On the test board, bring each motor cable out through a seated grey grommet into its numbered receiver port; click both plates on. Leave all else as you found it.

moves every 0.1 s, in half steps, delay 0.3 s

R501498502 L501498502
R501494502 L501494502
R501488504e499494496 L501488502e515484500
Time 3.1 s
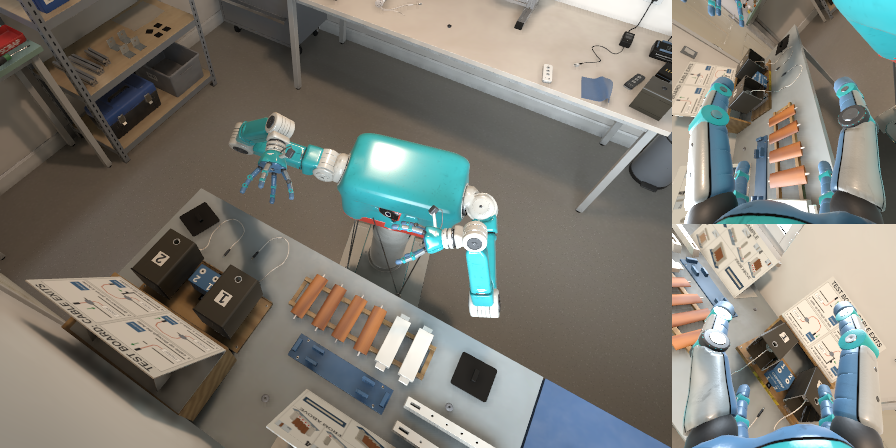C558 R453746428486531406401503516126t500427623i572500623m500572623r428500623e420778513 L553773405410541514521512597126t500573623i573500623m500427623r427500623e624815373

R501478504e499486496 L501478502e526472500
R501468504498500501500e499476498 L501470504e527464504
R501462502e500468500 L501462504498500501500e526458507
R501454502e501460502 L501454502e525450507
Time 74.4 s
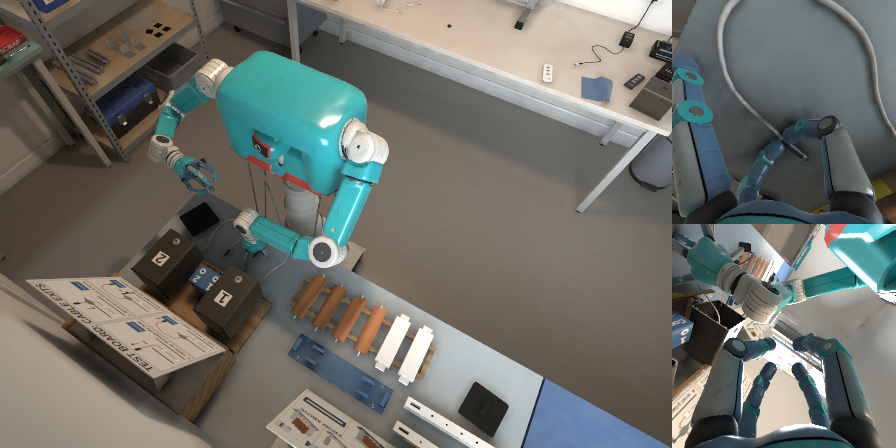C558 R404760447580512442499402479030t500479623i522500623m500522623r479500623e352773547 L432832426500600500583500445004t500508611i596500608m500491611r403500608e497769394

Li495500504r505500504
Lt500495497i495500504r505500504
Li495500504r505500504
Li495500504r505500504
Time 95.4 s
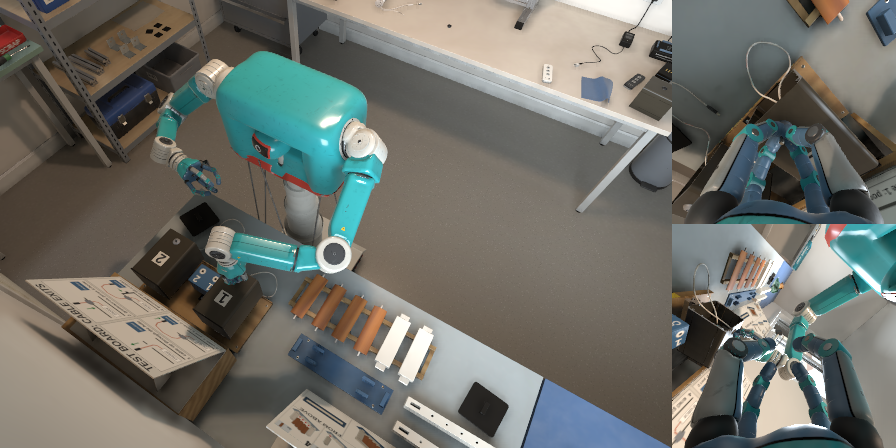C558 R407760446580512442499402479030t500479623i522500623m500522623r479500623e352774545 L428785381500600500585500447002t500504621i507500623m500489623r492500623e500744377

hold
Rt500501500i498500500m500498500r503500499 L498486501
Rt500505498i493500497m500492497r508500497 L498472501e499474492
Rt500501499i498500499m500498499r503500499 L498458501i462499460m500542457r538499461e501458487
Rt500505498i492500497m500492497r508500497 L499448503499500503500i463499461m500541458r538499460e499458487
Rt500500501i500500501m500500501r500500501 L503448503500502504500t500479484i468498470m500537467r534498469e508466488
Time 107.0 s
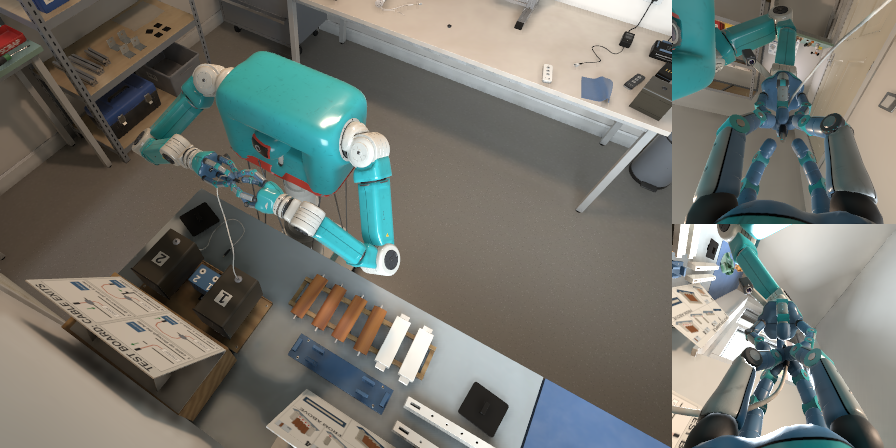C558 R434717421584489447478403485002t500495621i507500623m500511623r492500623e347764490 L439715416415500553473586456029t500521623i522500623m500478623r478500623e535768388

R495500504499500503500i465503467r534503468 L537524485510498492500
R483504507499498507500i465503468r534503469 L513548501518496486500
R479510506500496515500i465503468r534503469 L496566517525496481500
R481516497500492526500t500520485i465503467m500462466r534503469 L487570522526496479500
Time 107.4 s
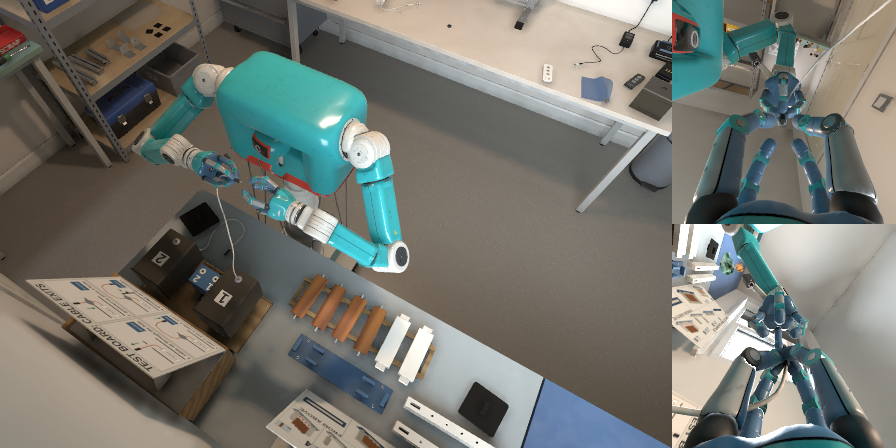C558 R434717421584489447479403485002t500495621i507500623m500511623r492500622e347764490 L448717411415500552475587458029t500521623i522500623m500479623r478500623e542769390

R487520490498490533500i465503467r534503469 L487570522526494479500
R490522487497490536500i465503467r534503469 L489572522526494479500
R491522489497490536500i465503467r534504469 L490572523528494478500
R491522489497490536500i465504467r534504469 L490570523528494478500
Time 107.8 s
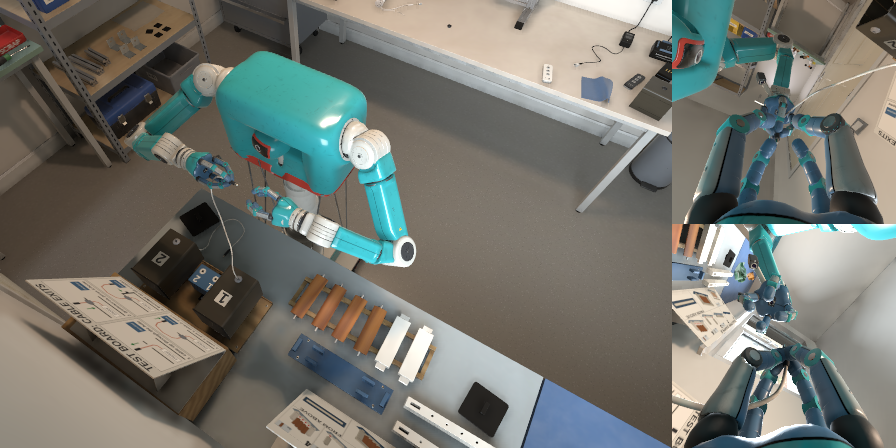C558 R430721421587502450493401486002t500495621i507500623m500511623r492500622e342759492 L447732414413503550489596474029t500521623i522500623m500479623r478500623e549775398

R490522487497490536500i465504467r534504469 L493568525526496479500
R488522487497492536500t500519485i465504467r534504469 L494566524524496480500
R488522487497492536500i465504467r534504469 L494558522522496480500
R491522489497490536500i465504468r534504469 L495546519517496484500
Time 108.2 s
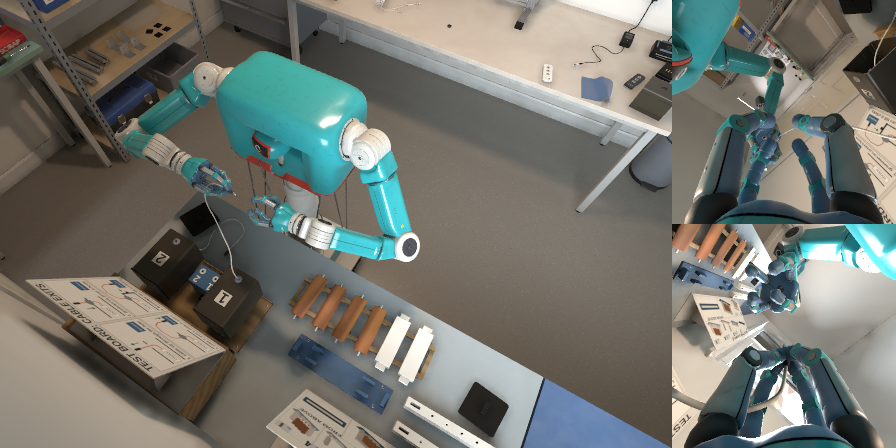C558 R428727419587523457521403489002t500495621i507500623m500510623r492500622e339751488 L444747419412507547505600494029t500521623i522500623m500479623r478500623e553779406

R490522487497490536500i465504468r534504469 L497530514511498491500
R490522487497492536500t500519486i465504468r534504469
R491522489497492536500i465504467r534504469 L501500502501500497500
R493522488497490536500i465504467m500462465r534504469
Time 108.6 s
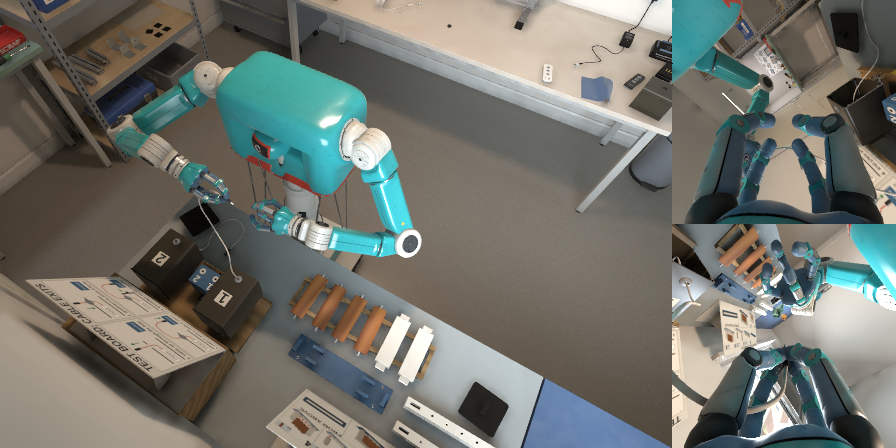C558 R426733416581545462546411494002t500495621i507500623m500510623r492500622e338742483 L443760423412511546517598510029t500521623i522500623m500479623r478500623e555782412

R493524488497490536500i465504467r534504469
R493524488497492536500t500522482m500463468
R491522489498492538500
R491522489498490538500
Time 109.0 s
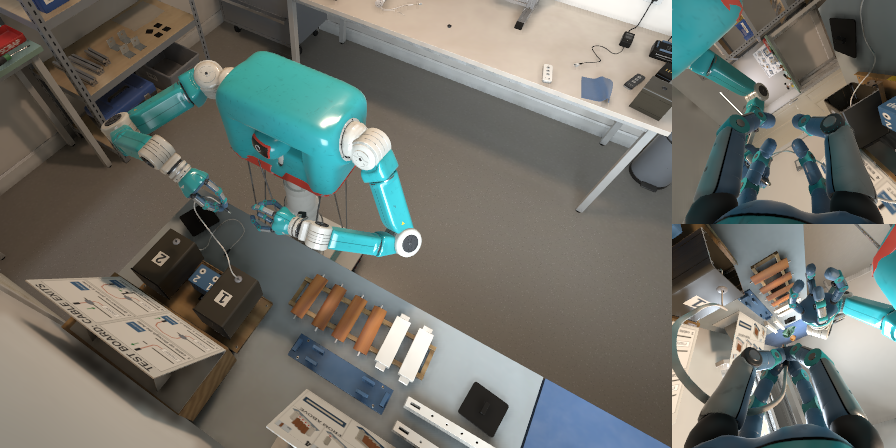C558 R424739413569564466568427500002t500495621i507500623m500510623r492500622e339734478 L443760423412512546519598511029t500521623i522500623m500479623r478500623e556783412

R493522488497490536500
R493524488497490536500
R493524488497492536500
R493524488497492536500
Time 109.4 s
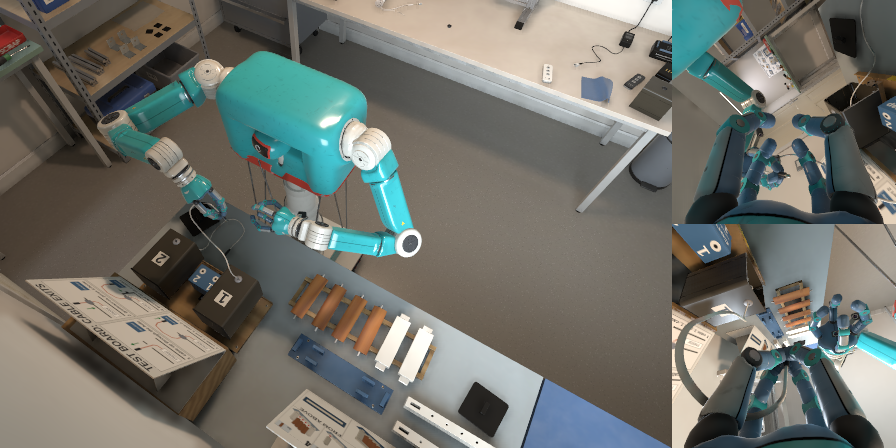C558 R421745410552580469585448507002t500495621i507500623m500511623r492500622e342727472 L443760423412512546519598511029t500521623i522500623m500479623r478500623e556783412

R493522488497490536500
R493522488497490536500
R493524488497492536500
R493524488497492536500
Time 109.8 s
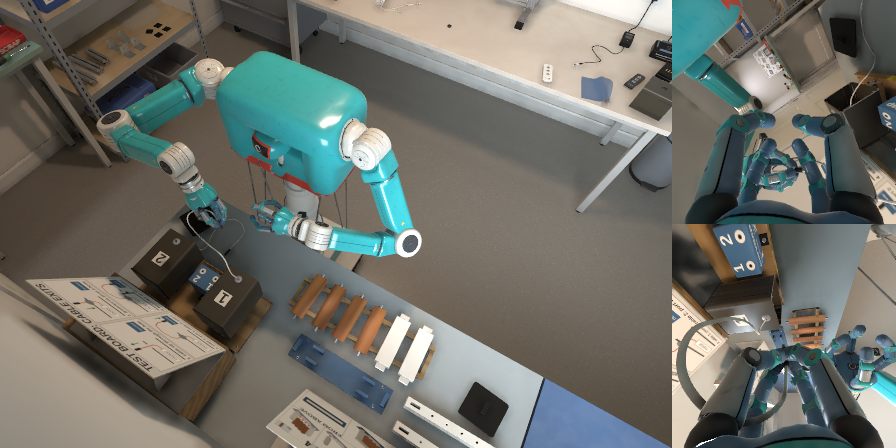C558 R419751407531590470595472514002t500495621i507500623m500511623r492500622e346721466 L443760423412512546519598511029t500521623i522500623m500479623r478500623e556783412

R489534483502492532500
R481556473512494523500
R471576464521496515500
R466586458528498506500
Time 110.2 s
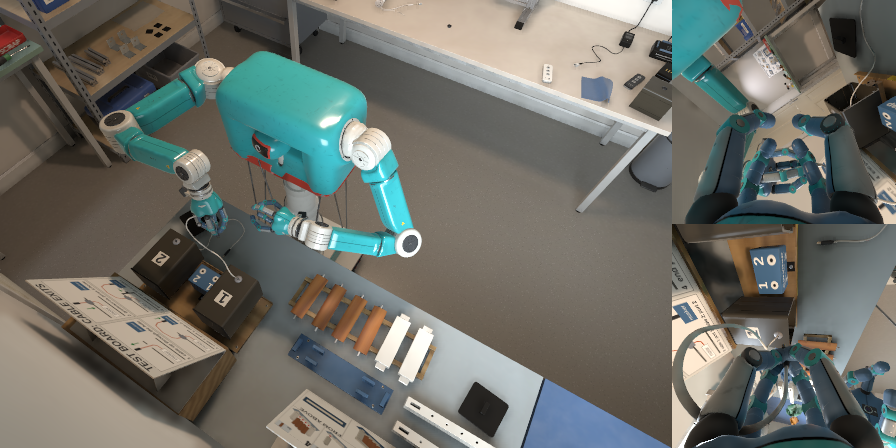C558 R416759403507595470598500522002t500495621i507500623m500511623r492500622e353716459 L443760423412512546519598511029t500521623i522500623m500479623r478500623e556783412

R465588456529502501500
R466588458529502501500
R474580467522500502500
R486568482513500501500
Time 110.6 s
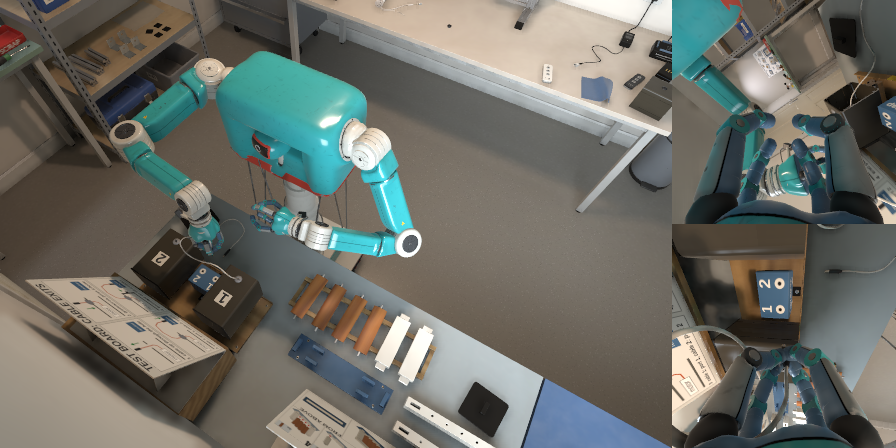C558 R410774396501599486597503524002t500495621i507500623m500511623r492500622e357721455 L443760423412512546519598511029t500521623i522500623m500479623r478500623e556783412

R493558494
R498548501e507522501
R501536502e504514500
R500516500
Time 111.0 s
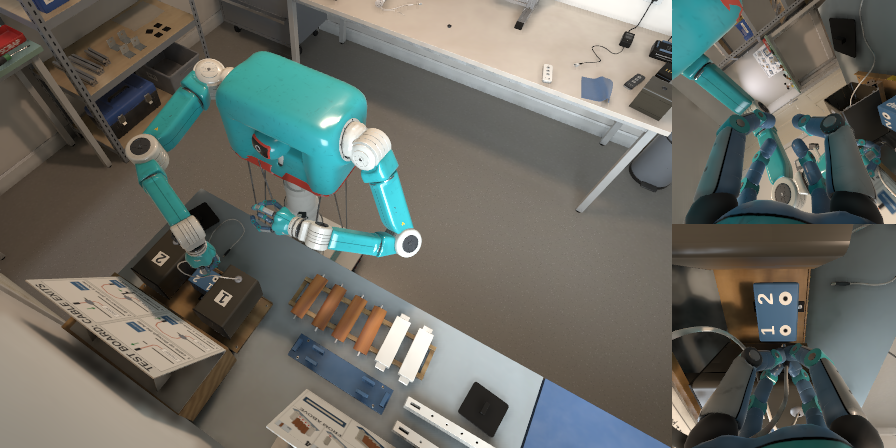C558 R405791390500600501597500524002t500495621i507500623m500511623r492500622e366729451 L443760423412512546519598511029t500521623i522500623m500479623r478500623e556783412

hold
hold
hold
hold
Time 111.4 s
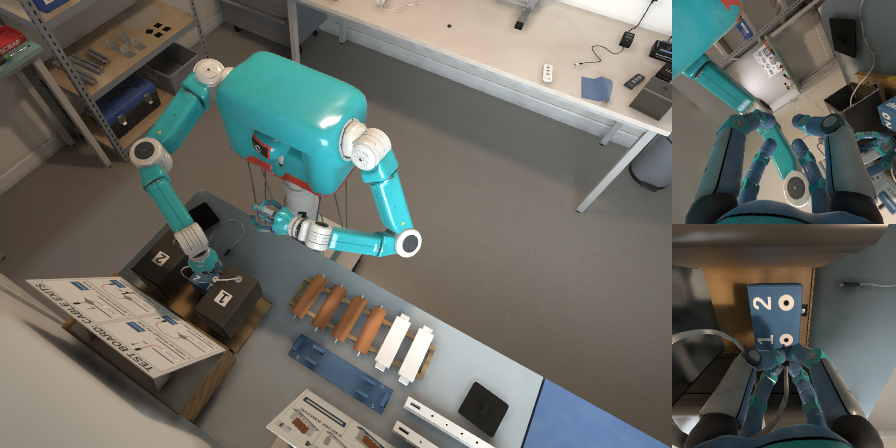C558 R405798390500600500597500523002t500495621i507500623m500511623r492500622e367733451 L443760423412512546519598511029t500521623i522500623m500479623r478500623e556783412

R503508501502500495500
R505518502504500490500
R503522503505502491500
R503516503504500494500
R503512501
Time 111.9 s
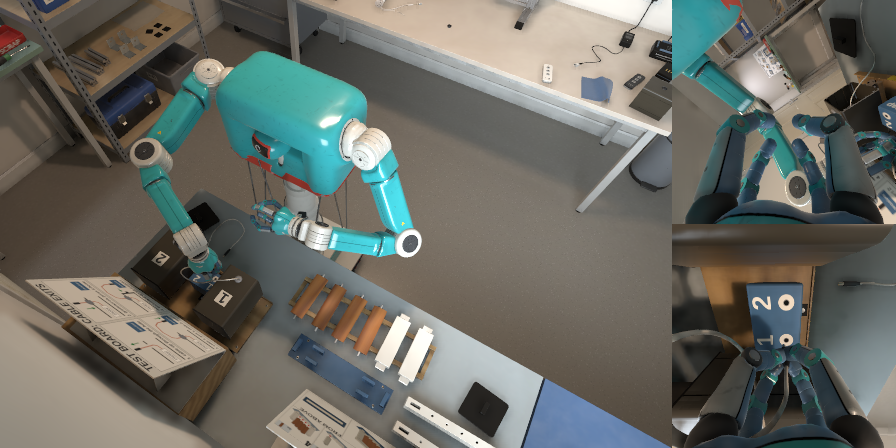C558 R406800390504600502597496523002t500495621i507500623m500511623r492500622e368735451 L443760423412512546519598511029t500521623i522500623m500479623r478500623e556783412

R503506501
R501504502
R501504502
hold
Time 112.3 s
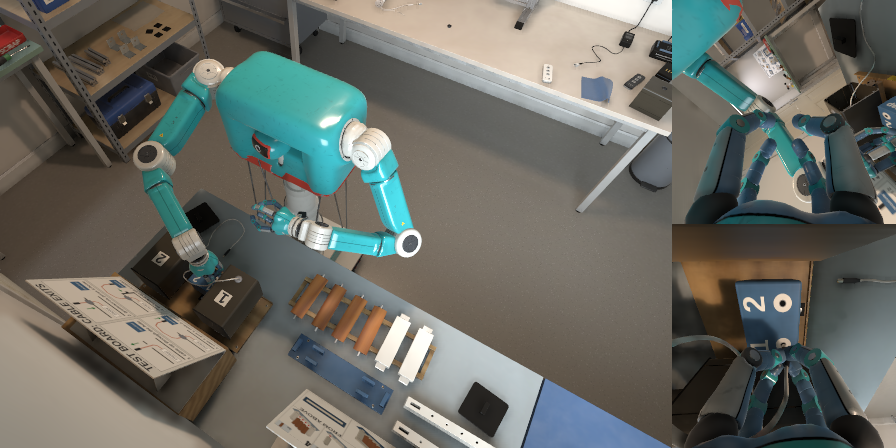C558 R406803390506600504597493523002t500495621i507500623m500511623r492500622e369737451 L443760423412512546519598511029t500521623i522500623m500479623r478500623e556783412

hold
hold
R500502500
R500508500
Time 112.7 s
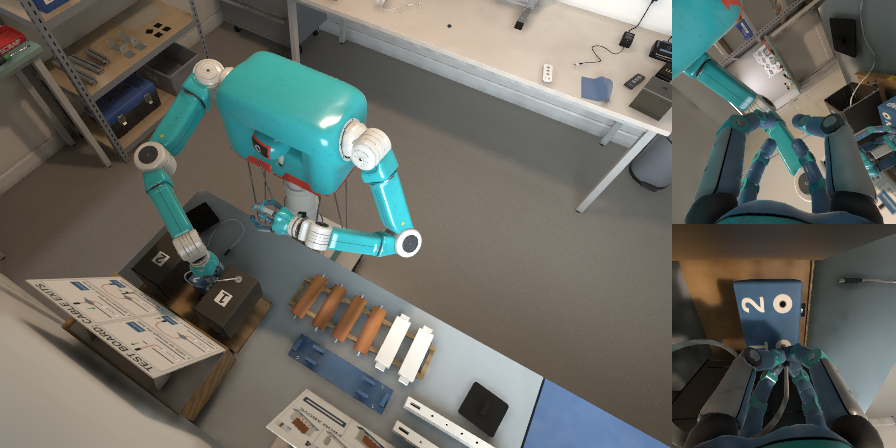C558 R406804390506600504597493523002t500495621i507500623m500511623r492500622e369737451 L443760423412512546519598511029t500521623i522500623m500479623r478500623e556783412

R501510502
R501508502
R501512502
R501514502
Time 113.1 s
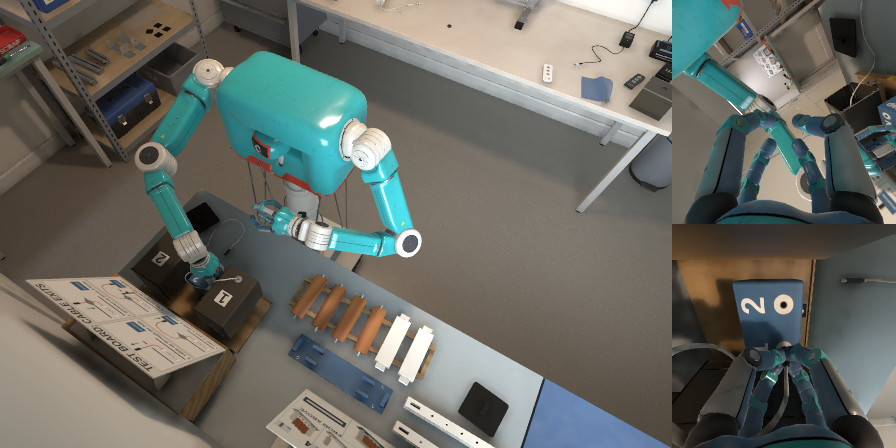C558 R406805390506600503597493523002t500495621i507500623m500511623r492500622e369738451 L443760423412512546519598511029t500521623i522500623m500479623r478500623e556783412

hold
R501510502
R501504502
R501498502
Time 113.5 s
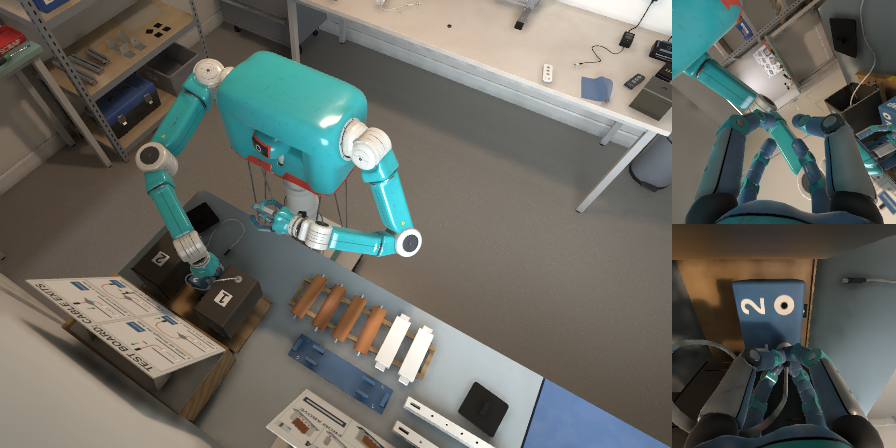C558 R406806390506600503597493523002t500496621i507500622m500511623r493500622e370738451 L443760423412512546519598511029t500521623i522500623m500479623r478500623e556783412

R501498502
hold
hold
R501504502
